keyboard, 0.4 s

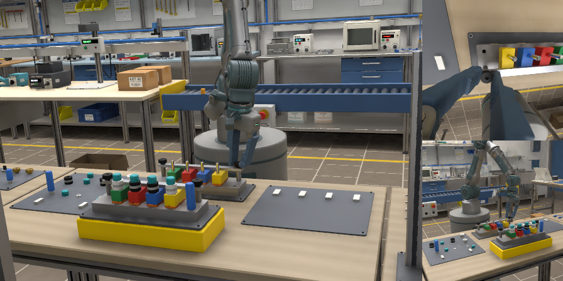R 40 413 1350, -13 99 11, -77 -17 62, 22. Base. Camera 496, -2 25 97, 100 6 0

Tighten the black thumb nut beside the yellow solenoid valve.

> d9 f1 w4 e49 x10
